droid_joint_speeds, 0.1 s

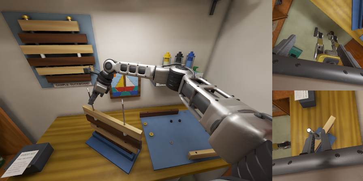R joints 94 32 -89 74 112 -62 -35, 576 -64 303, 17 57 -80, 96 -29 0, 17. L joints 128 55 -89 113 -56 109 -116, 330 219 446, 0 0 -100, 0 -100 0, 110. Torso joints 480. Base. Head -32 29. Camera 117 -48 580, 74 -47 -48, -53 -85 0

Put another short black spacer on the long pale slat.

[-0.21, 0.03, -0.02, 0.04, -0.11, 0.16, -0.06, 1.00, 0.00, 0.01, 0.00, 0.02, 0.00, -0.01, 0.01, 0.00, 0.004, 0.000, 0.000, 0.00, 0.00, 0.00]
